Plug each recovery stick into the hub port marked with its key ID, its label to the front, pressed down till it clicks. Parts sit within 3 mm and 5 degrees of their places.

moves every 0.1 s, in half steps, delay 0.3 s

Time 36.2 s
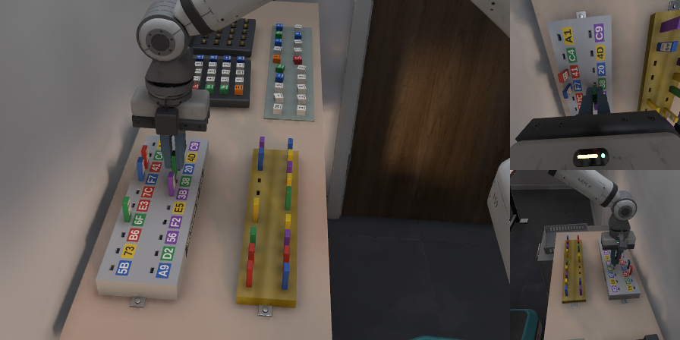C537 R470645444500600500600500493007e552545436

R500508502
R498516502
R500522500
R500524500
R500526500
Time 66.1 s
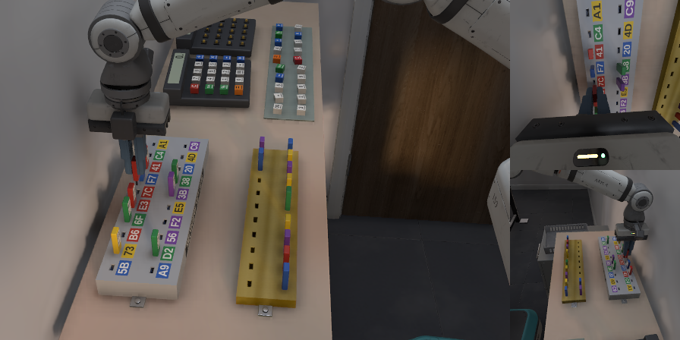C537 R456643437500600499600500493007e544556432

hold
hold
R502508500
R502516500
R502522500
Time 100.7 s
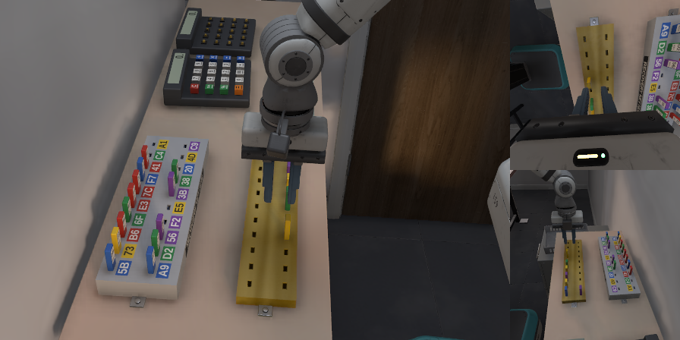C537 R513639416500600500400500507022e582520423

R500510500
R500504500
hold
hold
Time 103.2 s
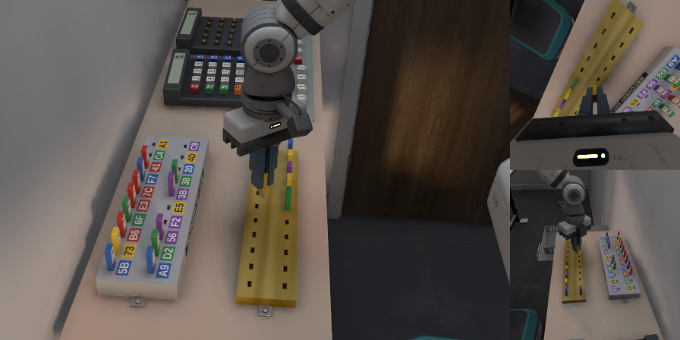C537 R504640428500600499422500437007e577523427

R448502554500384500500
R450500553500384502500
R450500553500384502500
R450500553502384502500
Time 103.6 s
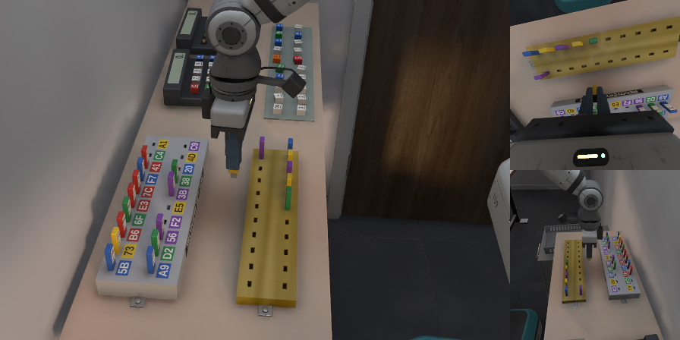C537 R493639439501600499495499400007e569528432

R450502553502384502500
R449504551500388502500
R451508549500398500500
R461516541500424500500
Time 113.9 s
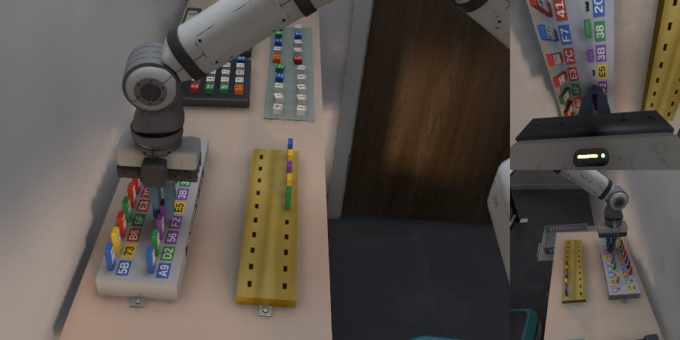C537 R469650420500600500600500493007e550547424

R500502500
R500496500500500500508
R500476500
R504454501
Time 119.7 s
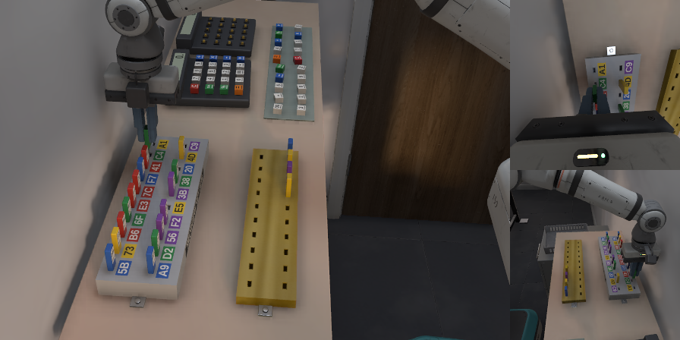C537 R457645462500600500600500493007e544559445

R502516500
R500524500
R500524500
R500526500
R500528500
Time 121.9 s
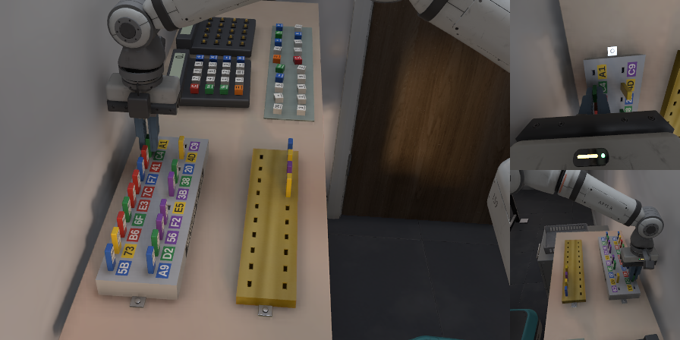C537 R457650462500600500600500493007e543560445

R502468500
R512444500
R532430497
R562438495
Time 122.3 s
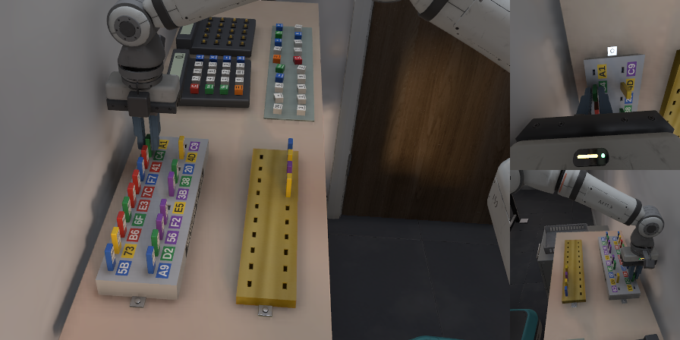C537 R457648462500600500600500493013e543560445

R588466492
R602490491
R607498492
R607498492
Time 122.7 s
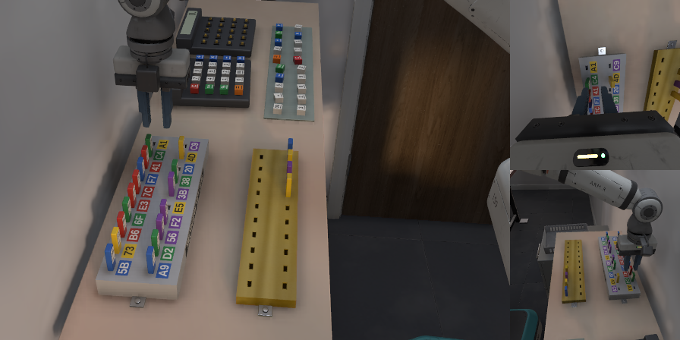C537 R464636461500600500600500493023e550549444

R606498490
R606500490
R604502491
R596508492
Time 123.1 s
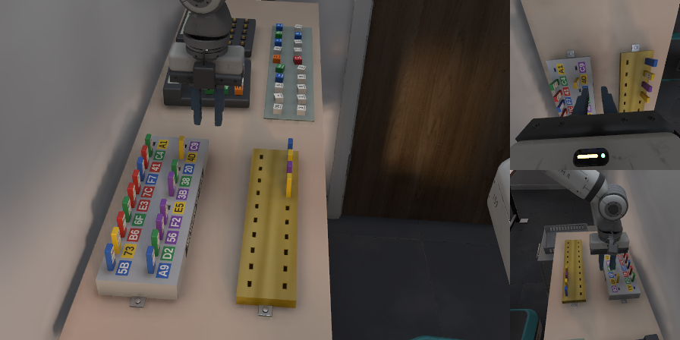C537 R486635460500600500600500493023e565532442

R583518495
R564530495
R542536495
R522534498502500500500
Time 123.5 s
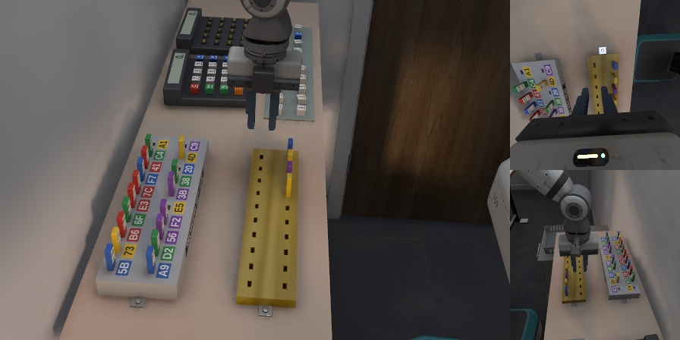C537 R508636458500600500600500493023e580522440

R508528500
R502518500500500500500
hold
hold
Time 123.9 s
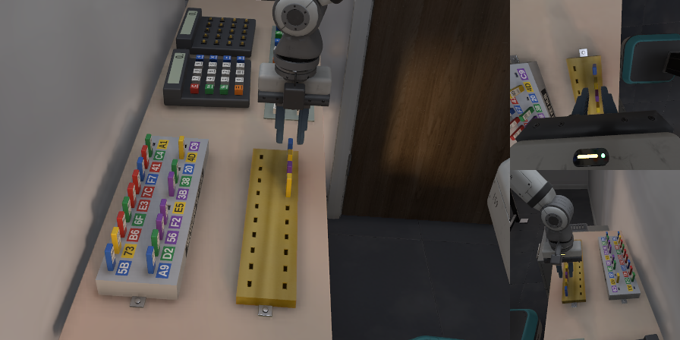C537 R518643457500600500600500493023e582520440

hold
R498518500
R498536500
R500542500
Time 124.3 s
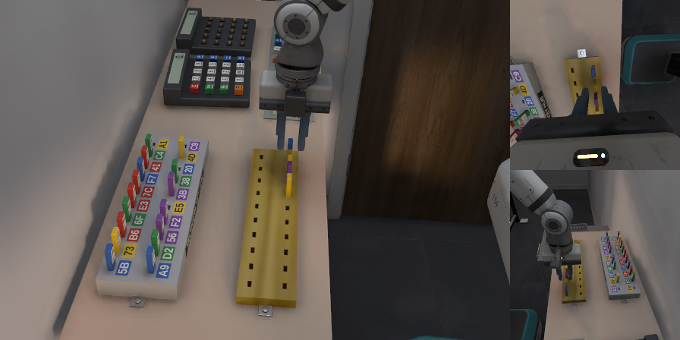C537 R518645457500600500600500493023e581521441

R500534500500500500477
R502520500
hold
hold
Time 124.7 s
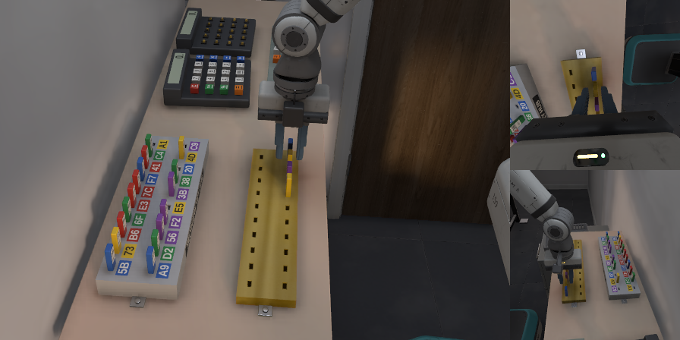C537 R518651457500600500600500493023e577523442

hold
hold
R500496500
R500478500
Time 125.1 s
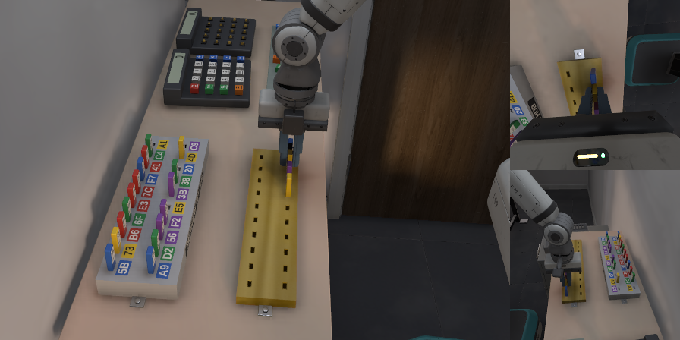C537 R518653457500600500600500493008e576525442

R496458501500502500500
R484446503500516500500
R469446506500536500500
R451458512500566500500
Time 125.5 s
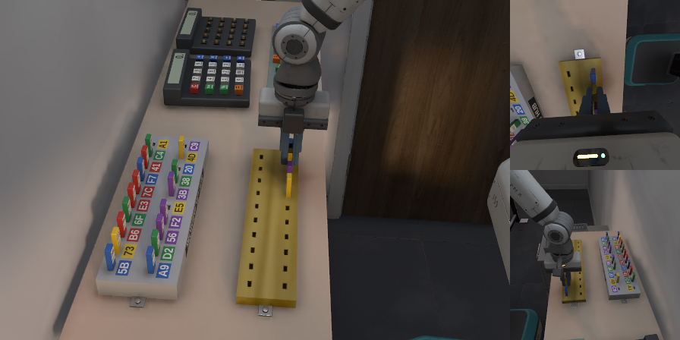C537 R518652457500600500600500493007e577524442

R438472515500592500500
R431486514500606500500
R429494514500612500500
R429498514500614502500
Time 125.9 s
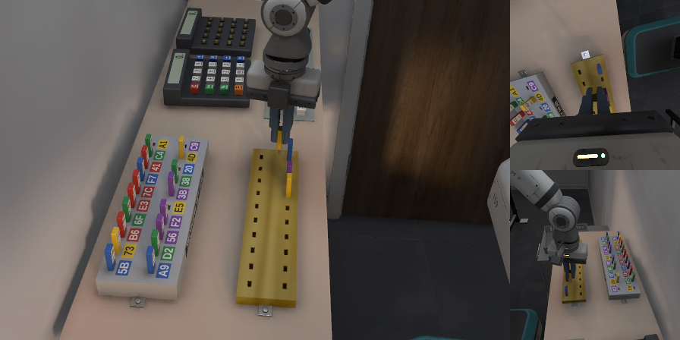C537 R512641459500600500594500467007e579522441

R428500517500616502500
R428500517498616502500
R430500516498616502500
R430500516500616500500
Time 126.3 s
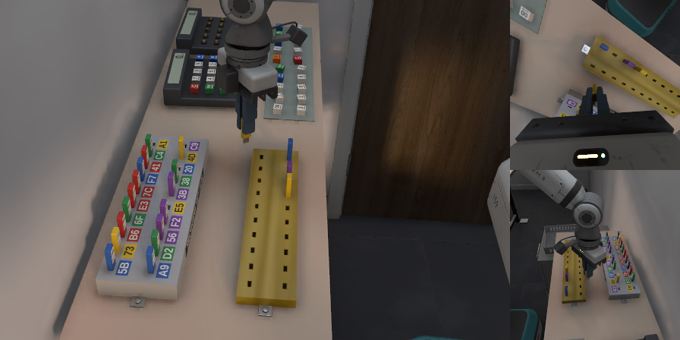C537 R497639462500600501542500409007e571528443

R429502514500616500500
R429502514500616502500
R429500514500614502500
R430502516500610502500
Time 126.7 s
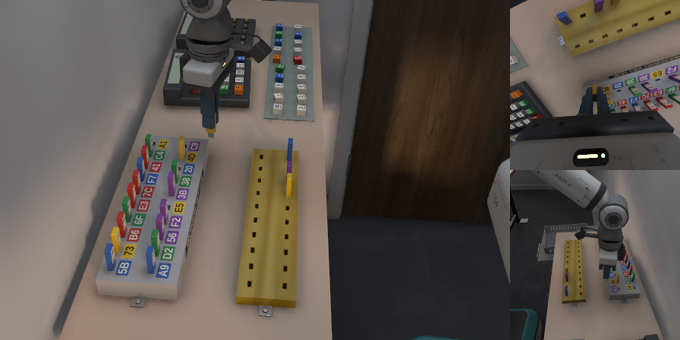C537 R482639465500600500460500408007e561537445

R434510516500602500500
R448518513500578500500
R461524508500548502500
R478524504500524502500
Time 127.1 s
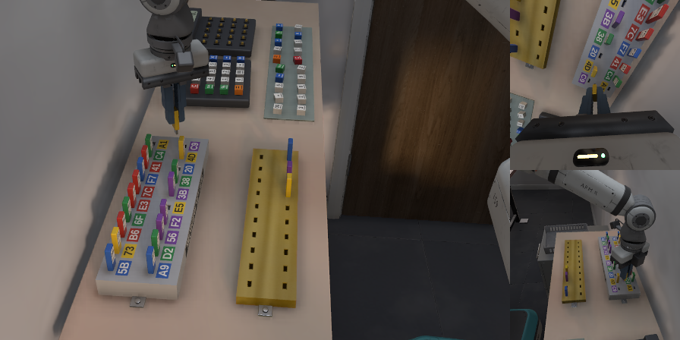C537 R467639468500600500406500467007e551549447

R494520501
hold
R502502500
hold
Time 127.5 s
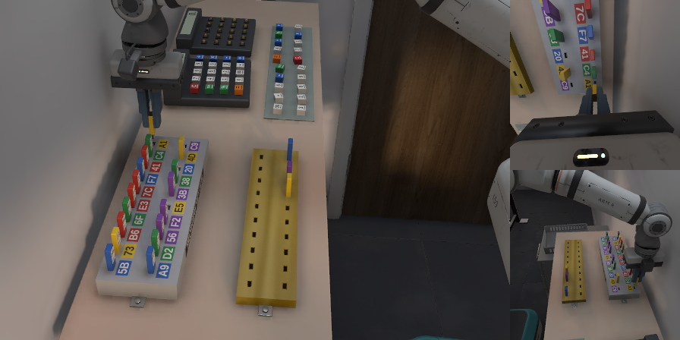C537 R458644470501600500400501507007e544560449

hold
R500506500
R500514500
R502522500
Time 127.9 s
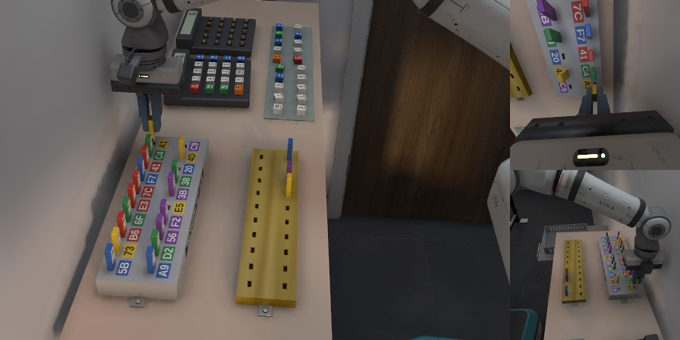C537 R458645470500600500400500507007e544560449

R502524500
R502526500
R500530500
R500526500
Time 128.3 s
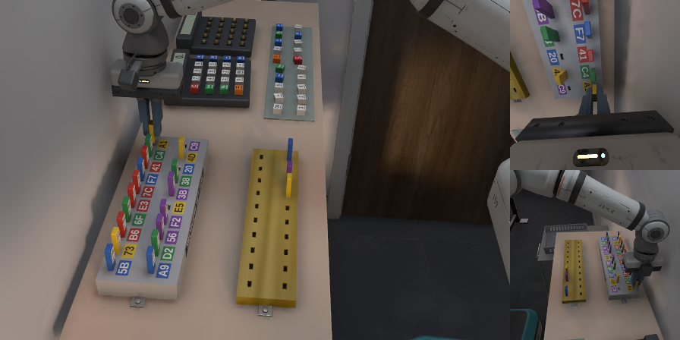C537 R458648470500600501400500507007e543561449

R500522500
R500510500
R500498500
R500496500500500500500
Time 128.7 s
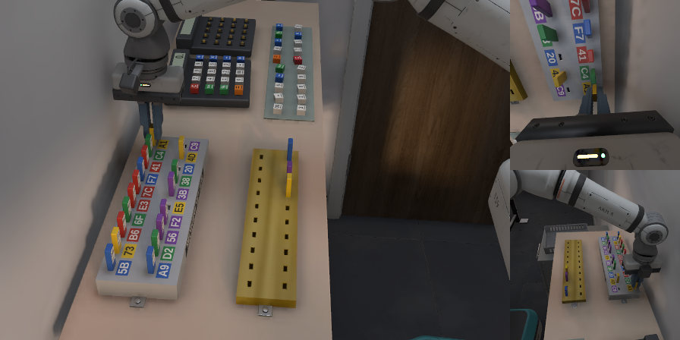C537 R458649470500600500400500507007e543562449

hold
hold
R500498500500500500510
R500498500500500500509
hold
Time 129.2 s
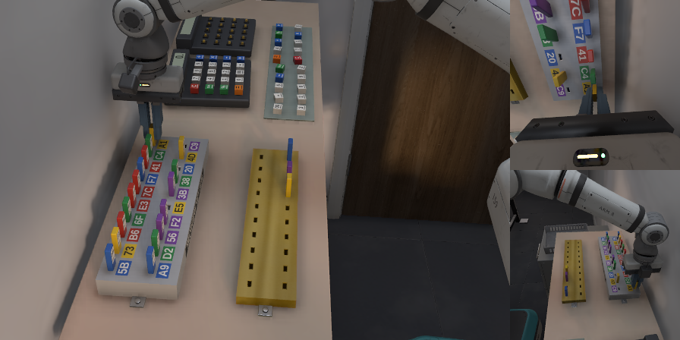C537 R458649470500600500400500507007e543562449

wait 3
R500500500
R500498500500500500507
R500480500
R504456499
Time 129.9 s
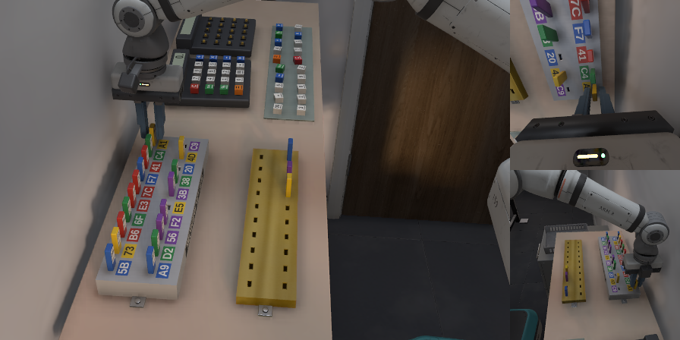C537 R458649470500600500400500507016e543562449

R524438497
R548434496
R576454494
R596480492
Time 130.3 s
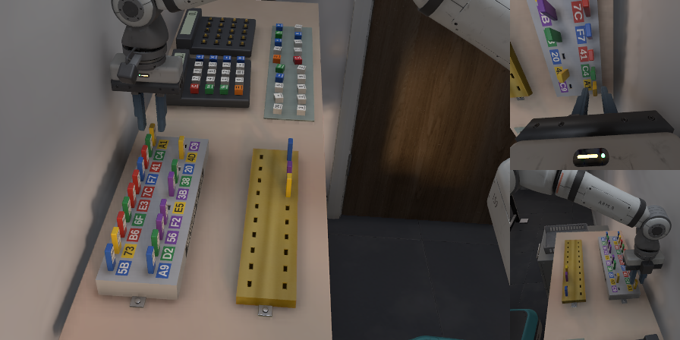C537 R459643470500600500400500507023e544560449

R606496490
R607498492
R607498492
R605500493
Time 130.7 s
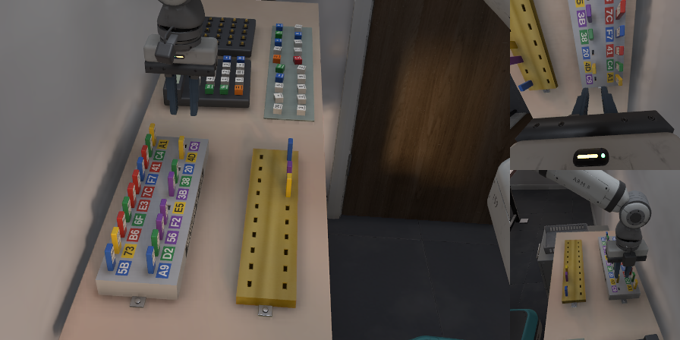C537 R475636469500600500400500507023e556543447

R604500491
R600504492
R591512494
R576520494
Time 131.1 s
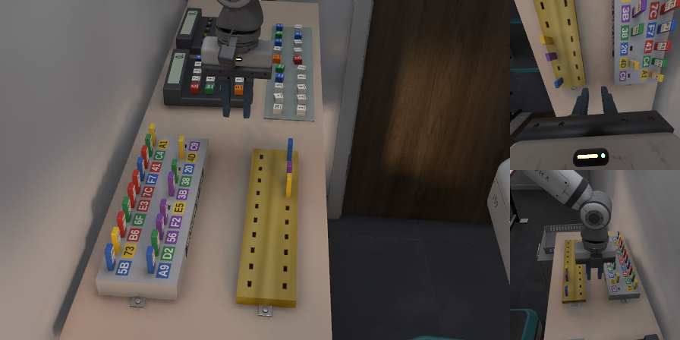C537 R498636467500600500400500507023e570529445

R552528495
R532534497
R516532499
R506522499500500500500
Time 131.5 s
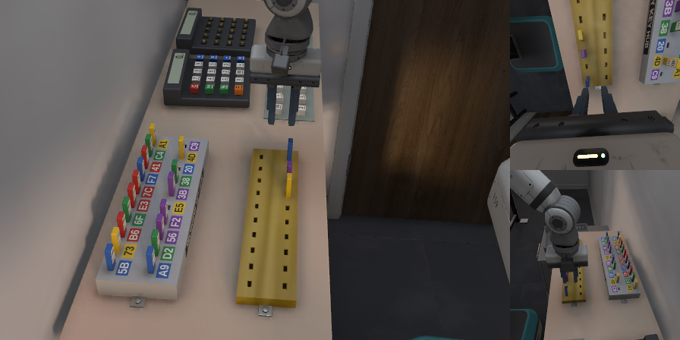C537 R516639466500600500400500507023e582521444

R500510500
hold
hold
hold
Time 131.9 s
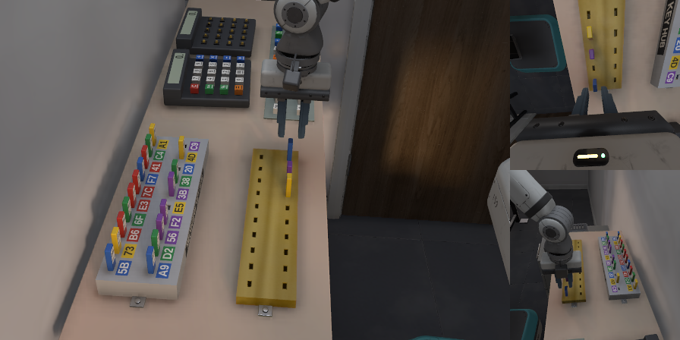C537 R519645466500600500400500507023e581522444

R500518500
R500536500
R500542500
R500534500
R502520500
